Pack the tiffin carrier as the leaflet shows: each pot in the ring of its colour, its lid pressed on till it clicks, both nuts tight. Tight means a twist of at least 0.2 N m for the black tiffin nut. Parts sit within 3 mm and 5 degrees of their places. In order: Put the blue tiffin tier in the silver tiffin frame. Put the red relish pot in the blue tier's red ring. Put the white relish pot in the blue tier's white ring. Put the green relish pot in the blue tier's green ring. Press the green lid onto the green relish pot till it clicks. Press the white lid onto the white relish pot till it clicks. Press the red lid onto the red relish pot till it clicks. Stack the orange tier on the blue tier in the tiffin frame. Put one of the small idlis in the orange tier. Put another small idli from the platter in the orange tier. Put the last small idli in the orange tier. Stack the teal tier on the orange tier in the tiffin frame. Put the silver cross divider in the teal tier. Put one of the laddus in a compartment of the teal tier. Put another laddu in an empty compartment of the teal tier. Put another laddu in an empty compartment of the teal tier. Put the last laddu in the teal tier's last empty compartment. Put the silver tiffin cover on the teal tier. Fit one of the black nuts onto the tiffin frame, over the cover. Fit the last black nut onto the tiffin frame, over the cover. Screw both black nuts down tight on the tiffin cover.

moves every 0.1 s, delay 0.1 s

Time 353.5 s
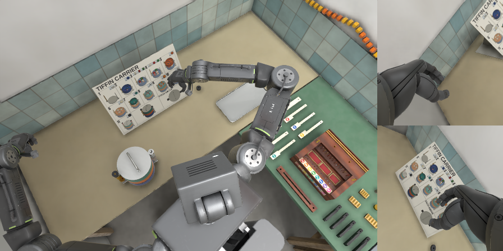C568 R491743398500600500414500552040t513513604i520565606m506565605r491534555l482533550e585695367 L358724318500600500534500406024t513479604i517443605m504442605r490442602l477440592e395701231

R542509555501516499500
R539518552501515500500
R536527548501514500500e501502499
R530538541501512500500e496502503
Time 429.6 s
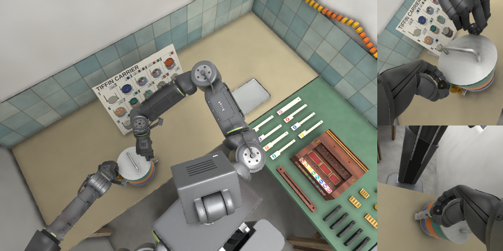C568 R459765327501599513496513401021t512523604i520556606m505557605r492533549l482533544e518688371 L423764302500599487505487401020t513478604i521445605m505444605r492466549l482466544e396691220

R500499500500547501500t503511497r500501499l500501499e516478502 L501499499500540500500
R500500500500547501500 L501499500500540500500
R500499501500547501500e508475497 L501499500500540500500r500499499l500499499
R501499501499545501500e507479497 L501499500500538499500
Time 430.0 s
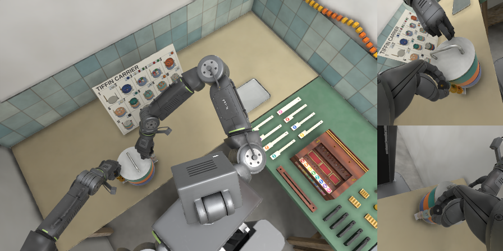C568 R459765327507599511446514417021t513523604i520556606m505557605r492534548l482534543e522680372 L424764302494599488461487409020t513477604i521445605m505444605r491465547l482465543e396689221

R501499500499541501500e505488498 L501499500500534499500
R501499500499536501500r500501499l500501499e505496500 L501499500500531499500
R501499500500533500500 L501499500500528500500
R501499500500533500500 L501499500500529500500
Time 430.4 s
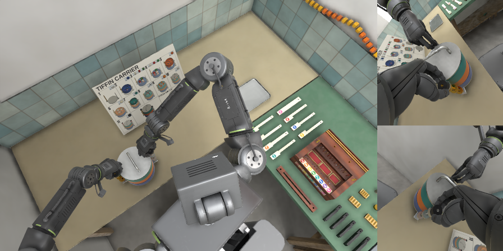C568 R459765327511599507416513447021t513523604i521556606m505557605r492535547l482535543e524677372 L423764302491599491431488429020t514478605i521445605m505444605r492465547l482465543e396691224

R501500500500538500500 L501499500500532500500
R500500501500543501500r499501500 L501499500500536500500
R500499501500546501500 L501499500500538500500e500508521
R500499501501547501500 L502499500499539500500
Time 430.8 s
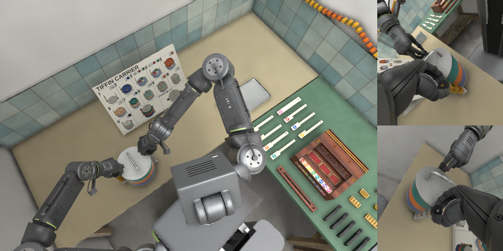C568 R459765327513599501402513489021t513523604i520556606m505557605r491536547l482535542e526683374 L423764302488599496409488460020t514477605i521445605m505444605r492465547l482465543e395694228

R500499501501547501500 L502499500499539500500
R501499501500546501500 L501499500499538500500e503502528
R501499501500542501500e480511494 L501499500499535500500
R501499501500535501500e477498491 L501499500500530500500t497487497r500499500
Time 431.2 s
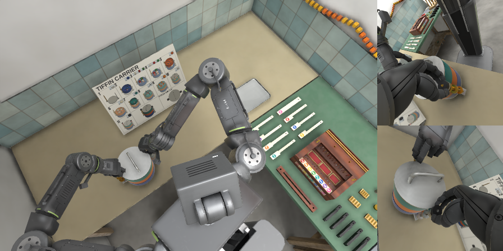C568 R459765327512599495409513539021t513523604i520555606m505556605r491536547l482535542e522689373 L423765302488599500401488501020t514477605i521445605m505444605r492465547l482465543e396695236

R501499500501527500500e477489490 L502499500500524500500e502495518
R501499500501519500500e481485491 L502499500500517501500
R501499500500511500500 L502499500499510501500
hold
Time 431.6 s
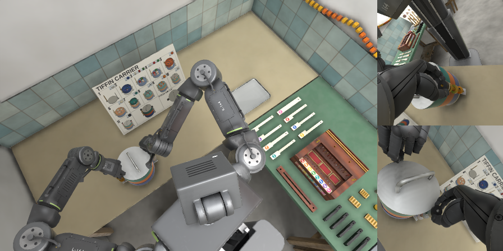C568 R459765327510599493422512561021t513522604i520555605m505556605r491536547l482535542e515686370 L423764302488599503403488523020t513477605i521445605m505444605r492464547l482465543e397693240

R501499500500502500500 L502499501
hold
hold
Rt501510498i499495499m500496499 Lt498489497i499506498m500505498
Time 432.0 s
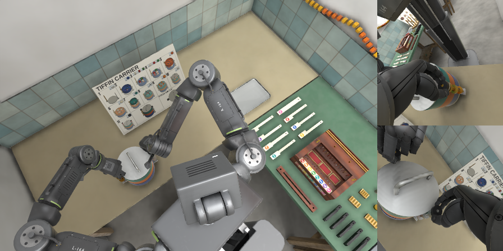C568 R459765327510599493423512562021t513522604i520555605m505556605r491536547l482535542e515686370 L423764302488599503404488524020t513478605i521445605m506444605r492464547l482465543e397693241

Rt501504499i500498499m500498499e499496499 Lt499495499i499502499m500502499
Rt501500500i500501500m500501500e498493498 Lt500501500i500499500m500499500
Rt500499500 Lt500501500i500499500m500499500
Rt500499500i500502500m500502500 Lt499502500i500499500m500498500
Rt500498500i500503500m500502500 Lt499502500i500498500m500498500
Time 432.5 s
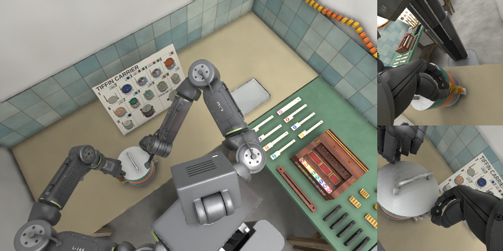C568 R458765327510599493423512562024t513520604i520556606m505557605r491536547l482535542e514684369 L423764302488599503404487524024t514479605i521443605m506442605r492464547l482465543e397693241

Rt500496500i500505500m500505500 Lt499505500i500495500m500496500
Rt500495500i500506500m500505500r500498502l500499501 Lt500506500i500494500m500495500r500500501l500500502
Rr500498505l500498504 Lt500504499i499495500r500502505l500502504
Rt500498500i499502500l501498504 Lr500501504l501502505
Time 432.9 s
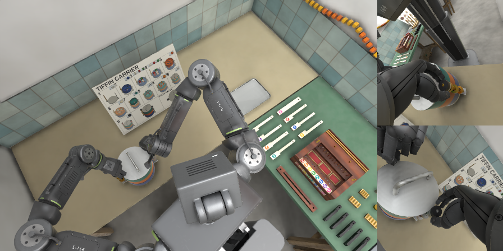C568 R459765327510599493423512562034t512516604i521562606m505562605r491534548l481534543e514684369 L423764302488599503404487524034t513485605i521438605m506438605r492464548l482465544e397693241

Rl501499505 Lr500501505l500501503
R501500500r500500502 Lr500501504
Rl500500503 Ll500500501
R501499500500496500500r500500502 L501499499500496500500l500500501e500497499
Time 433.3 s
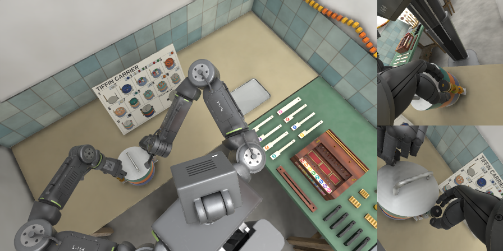C568 R459765327510599493423512562036t512515604i520563606m505563605r491534553l482533548e514684369 L423764302488599503404487524036t513485604i520436605m506436605r492466554l481466548e397693241

R501498499500489500500 L501498499500490500500r500500501e499497495
R501498499500480500500r500500502 L501498500500482500500l500500501
R501499499500472500500 L501498500500475500500
R501499499500463500500e520490505 L501499500501467500500l501501501e497497481
